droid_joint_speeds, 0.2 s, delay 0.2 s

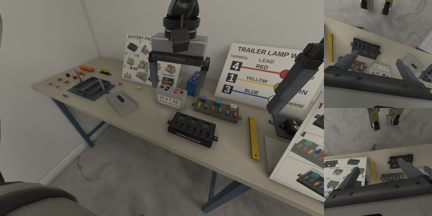R joints 137 44 -98 117 -49 97 -107, 308 -147 327, 0 0 -100, 0 100 0, 110. L joints 132 28 -112 102 -54 83 -115, 393 92 269, 0 0 -100, 0 100 0, 110. Torso joints 430. Base. Camera 118 29 448, 69 25 -68, 35 -94 0

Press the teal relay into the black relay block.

[-0.01, 0.01, -0.01, -0.01, -0.01, 0.00, -0.02, 0.00, -0.01, -0.02, 0.00, -0.02, 0.00, 0.00, -0.01, 0.00, 0.000, 0.013, 0.000, -0.09]
